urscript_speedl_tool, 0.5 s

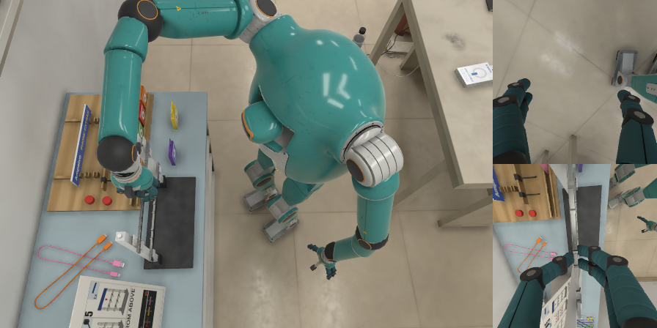R -241 855 285, -3 100 -1, 100 3 2, 0, tips 0 -8 143, 12 9 146, -12 9 146. L 359 1565 222, 0 100 0, -55 0 84, 126, tips 0 75 145, 12 -74 147, -12 -74 147. Base. Camera 1916, 2 92 40, 100 -3 0

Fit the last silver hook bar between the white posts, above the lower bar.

speedl(in_tool([0.001, 0.006, 0.024, -0.05, 0.00, 0.00]), a=5) # right
rq_move(255) # right
set_thumb([0.000, 0.000, 0.000]) # right
set_index([0.000, 0.000, 0.000]) # right
set_middle([0.000, 0.000, 0.000]) # right
speedl(in_tool([0.000, 0.000, 0.000, 0.00, 0.00, 0.00]), a=5) # left
rq_move(0) # left
set_thumb([0.000, 0.000, 0.000]) # left
set_index([0.000, 0.000, 0.000]) # left
set_middle([0.000, 0.000, 0.000]) # left
set_base([0.000, 0.000, 0.000])
